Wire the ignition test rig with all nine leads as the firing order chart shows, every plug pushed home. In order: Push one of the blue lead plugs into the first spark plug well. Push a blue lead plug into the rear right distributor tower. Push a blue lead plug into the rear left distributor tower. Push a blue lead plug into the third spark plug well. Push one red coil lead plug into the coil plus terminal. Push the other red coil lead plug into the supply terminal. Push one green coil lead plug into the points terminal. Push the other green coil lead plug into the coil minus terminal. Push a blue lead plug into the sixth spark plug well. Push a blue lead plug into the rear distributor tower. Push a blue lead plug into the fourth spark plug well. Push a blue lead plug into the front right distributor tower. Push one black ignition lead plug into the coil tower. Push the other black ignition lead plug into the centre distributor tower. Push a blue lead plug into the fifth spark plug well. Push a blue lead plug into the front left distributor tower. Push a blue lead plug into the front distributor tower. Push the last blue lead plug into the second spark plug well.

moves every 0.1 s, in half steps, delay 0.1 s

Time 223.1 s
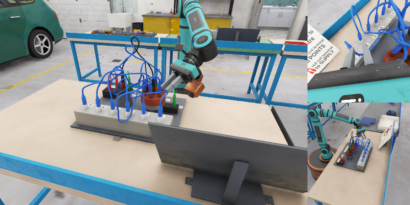C530 R513573415431557456447501585023

R586438547506502490500
R565452535505502494500
R541470522
R519484511
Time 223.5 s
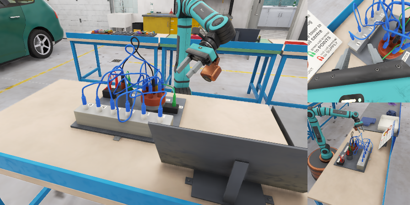C530 R528563422433562459448500585051

hold
hold
hold
hold
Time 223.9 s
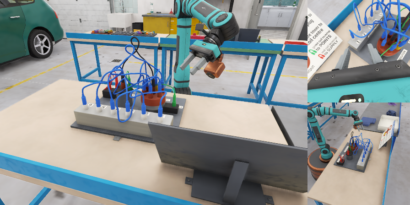C530 R529562423433563460448500585051

hold
hold
R500498503
hold
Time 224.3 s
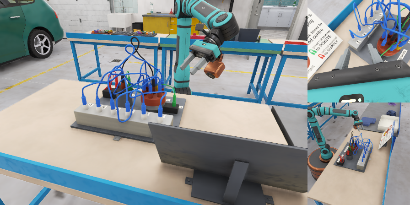C530 R529562423433563460448500585051

hold
hold
hold
hold
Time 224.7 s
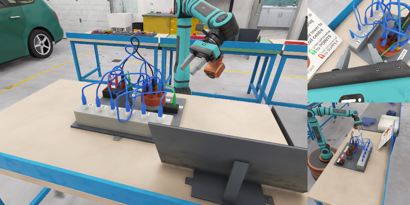C530 R529562423433563460448500585051

done
